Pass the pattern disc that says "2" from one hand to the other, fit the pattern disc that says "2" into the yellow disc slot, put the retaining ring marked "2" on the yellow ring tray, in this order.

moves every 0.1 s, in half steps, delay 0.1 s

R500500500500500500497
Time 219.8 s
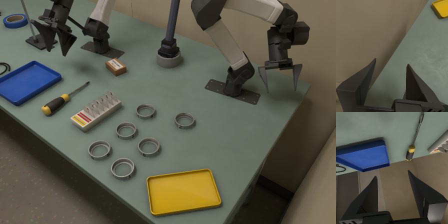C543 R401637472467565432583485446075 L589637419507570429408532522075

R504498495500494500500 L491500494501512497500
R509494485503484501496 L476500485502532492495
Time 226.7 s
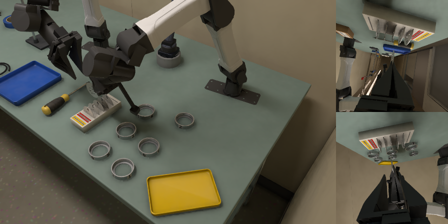C543 R435631429565556449564495577031 L445639420432551553438499421000

R499502498
R501504497500502500497
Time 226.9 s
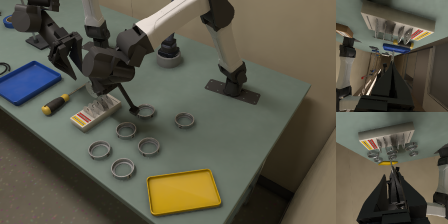C543 R435631429565556450564495577031 L444639420432550553438499421000

R514512489
R527520480500502500495
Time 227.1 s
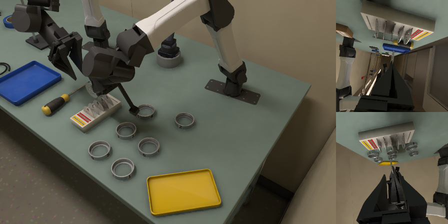C543 R435631429565556449564495577030 L444639420432550553438498421000

R530524476
R525524477501502502497
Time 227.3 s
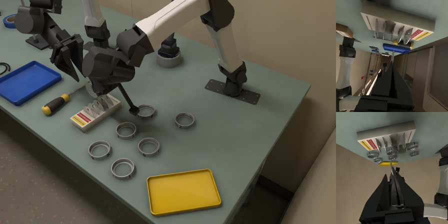C543 R437633428565556449564494576025 L444639420432550553438498421000

R521520481
R517516486
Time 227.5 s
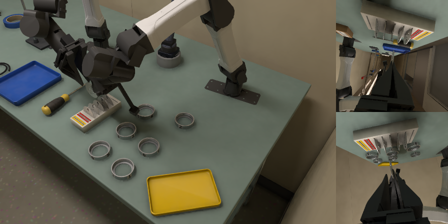C543 R440635425565556449565494576022 L444639420432550553438498421000

R509510492500500500500
hold
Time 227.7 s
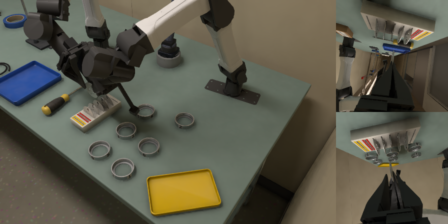C543 R442636424565557449565495576022 L444639420432550553438498421000

hold
R501502497500500500478
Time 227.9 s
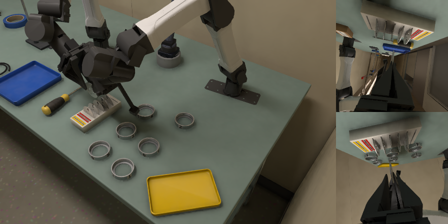C543 R442637424565557449565494576022 L444639420432550553438498421000

hold
hold
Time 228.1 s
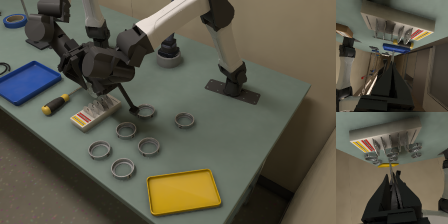C543 R442637424565557449564494576008 L444639420432550553438499421000

hold
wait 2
L498500501503500501520
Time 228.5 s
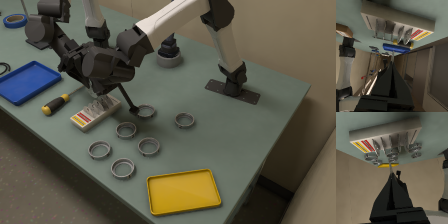C543 R442637424565557449564494576000 L444639420432550553438499421000

hold
hold
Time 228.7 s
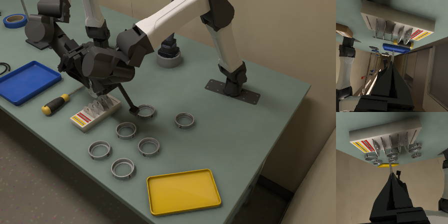C543 R442637424565557449564494576000 L444639420432550553438499421005

hold
L511494495502498499500
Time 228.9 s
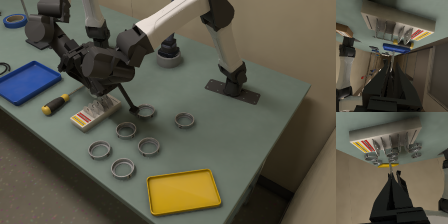C543 R442637424565557449564494576000 L444639420432550553438499421020

L536484482501494497500
R493502490502502503500 L558484479499488491507
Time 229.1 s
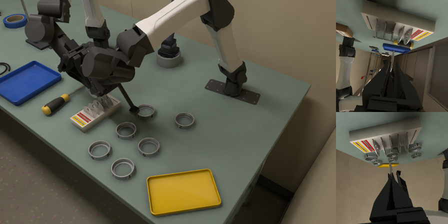C543 R442637424565557449564494576000 L445638419431550552439499421020

R482504476509504511500 L572494487499478484500
R471506462514504517500 L576508496499472479508
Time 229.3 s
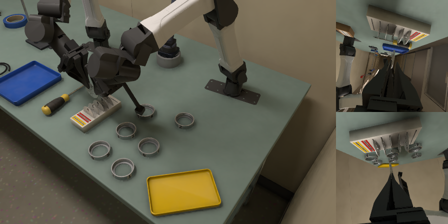C543 R442637423565557449565494576000 L450637417431552550442500419025

R462506453519504521500 L574514500499468479500
R463514455519504521500 L571516499499466479505
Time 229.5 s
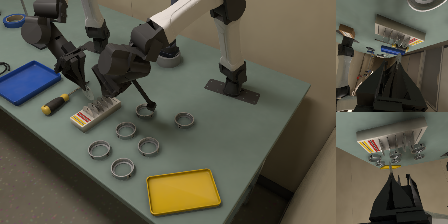C543 R439638420561562451566494575000 L457637417430557544449504414033

R469524463516502518500 L568516499497464481500
R478534476512500511500 L565516498498466482504
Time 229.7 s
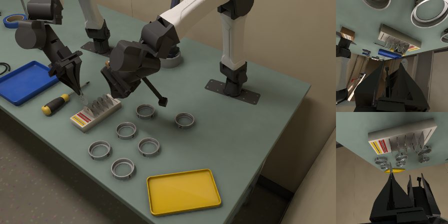C543 R436638415555569454568495573000 L464639417430562536459507409038

R486538485 L559516500497468485500
R492536491 L552514500499472487500
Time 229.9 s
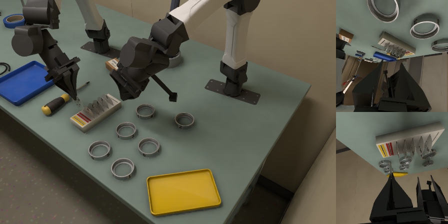C543 R433641412552573457568495573000 L470640417430566528470508405042

R493530493501500502500 L547510498498476489500
R494522494 L538508497499480491504
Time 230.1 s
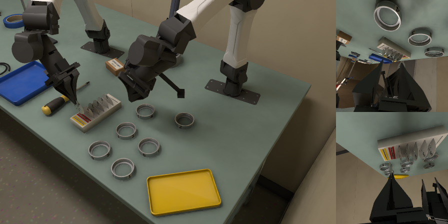C543 R433645412552574458568494573000 L475642417431569521479509403042

L531508497498482494500
L521506499500486496500
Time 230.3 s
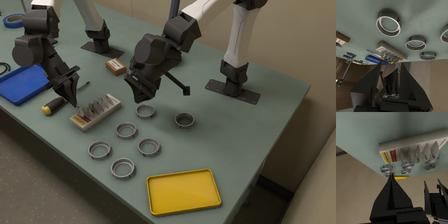C543 R432647411552574458568494573000 L479643417432572517485509402046

R499504498 L511502498
hold
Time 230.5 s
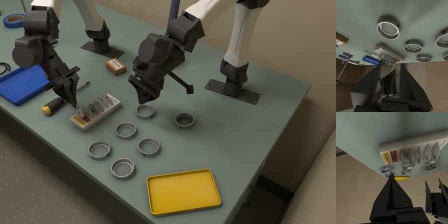C543 R432647411552574458568494573000 L481644417433573514490509401046

hold
hold
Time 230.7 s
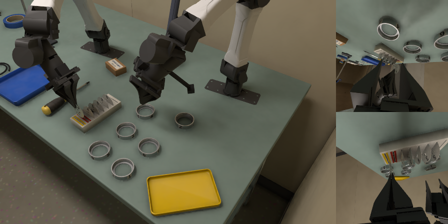C543 R432647411552574458568494573000 L482644417433573513491509401046

R496506493
R492508491
R492508488
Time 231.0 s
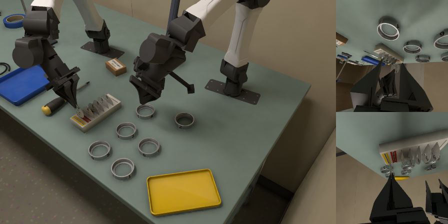C543 R432648411552575458568493573000 L482644417433573513491509401046

R493508490
R496508493
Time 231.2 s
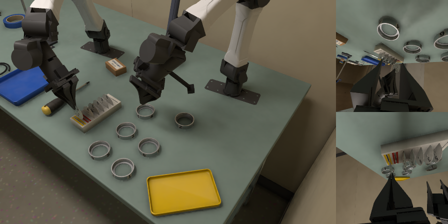C543 R431648410552575458568493573000 L482644417433573513491509401046

R497506495
R500508496
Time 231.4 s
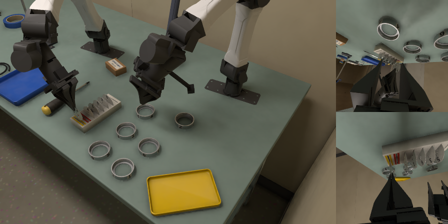C543 R431649410552575458568494573000 L482644417433573513491509401046

R499512498
R500514500
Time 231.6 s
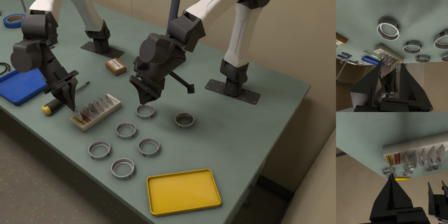C543 R431650410552575458568494573000 L482644417433573513491509401046

R500514500
R499510498
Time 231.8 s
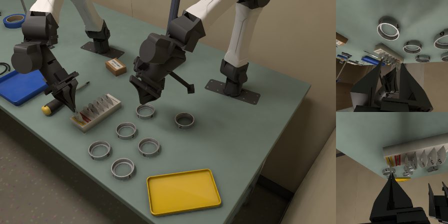C543 R431651410552575458568494573000 L482644417433573513491509401046

hold
hold
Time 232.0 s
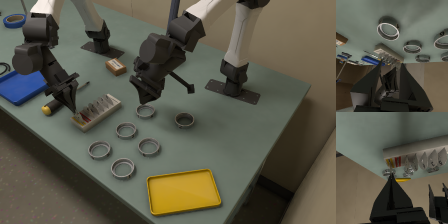C543 R431652410552575458568494573000 L482644417433573513491509401046

R501514497498502501500
R501524497497502502500
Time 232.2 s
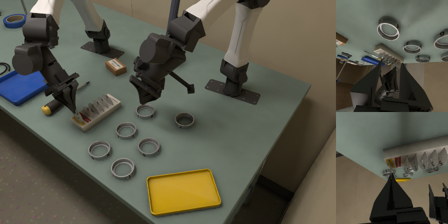C543 R431652410552575458568494573000 L482644417433573513491509401046

R497526499497504502500
R496520498495504503500
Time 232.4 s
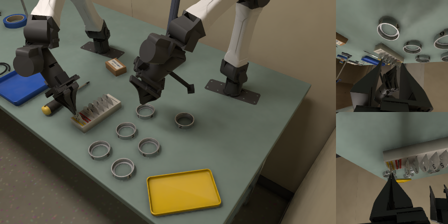C543 R431654410551575457569494572000 L482644417433573513491509401046

R498514497
R498510497
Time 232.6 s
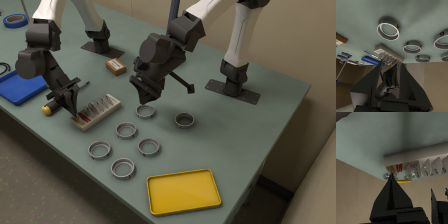C543 R431656410550574456569495572000 L482644417433573513491509401046

hold
hold
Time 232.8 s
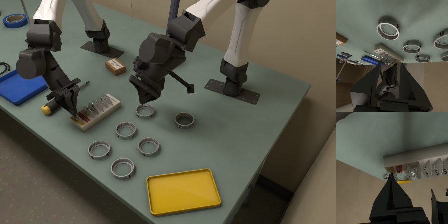C543 R431657410550574455570496572000 L482644417433573513491509401046

hold
R496506498499500503514
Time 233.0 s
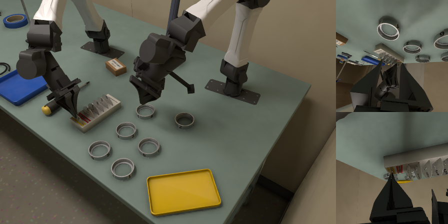C543 R432657410550574455570496572000 L482644417433573513491509401046

hold
hold
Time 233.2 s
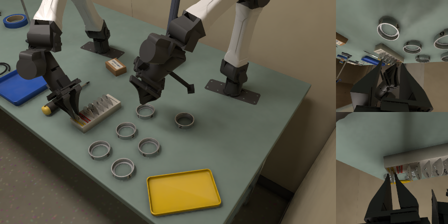C543 R432657410551574455570496572014 L482644417433573513491509401046

hold
R497504499
hold
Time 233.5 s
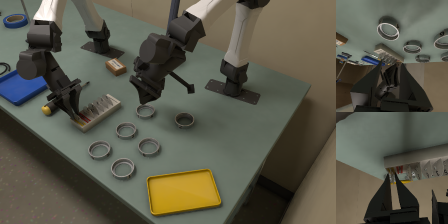C543 R431657410550574455570496572014 L482644417433573513491509401046

hold
hold
R489472505 L519506500498488497504
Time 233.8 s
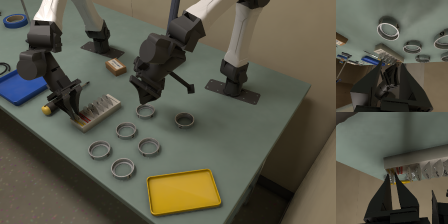C543 R431657410550574455570496572014 L482644417433573513491509401046

R480442513499500503506 L538512499498478494509
R471426526 L554518499499470491500
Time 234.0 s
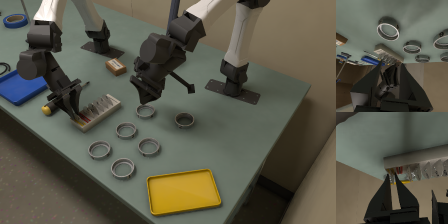C543 R431656410550574455570496571014 L483644417433573511493509401046

R462426534500500500506 L561522499498464489505
R460436538500500500500 L565524498496462491500
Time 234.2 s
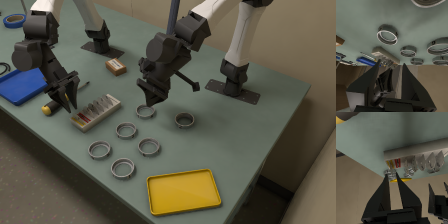C543 R428649412549575455570497571020 L488646417435575505502509400055

R462444537500500500504 L568524499497460492505
R469456530 L567524500497460492500
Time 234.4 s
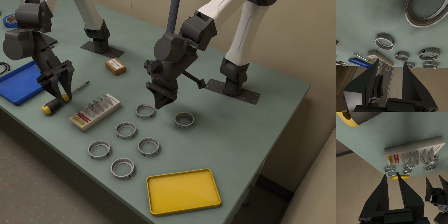C543 R424643416549575455570496571026 L494648417437578497515508401060

R475466523 L567524500497460492505
R485478514 L568524502496460493500
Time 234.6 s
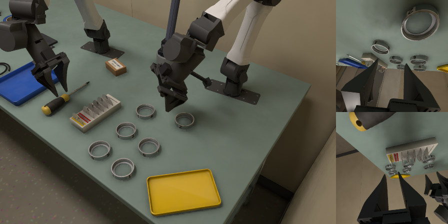C543 R421639419549575455570496571030 L500650417440579489527507404065

L567522500497460495503
L561520499495464496500
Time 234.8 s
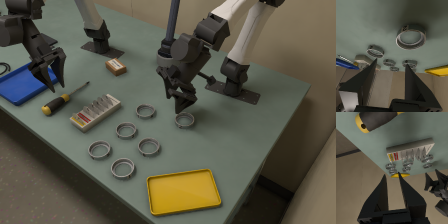C543 R419637420549575455570496571030 L507653417444581480539505408070

L554520499496468498500
L543518501498474497500
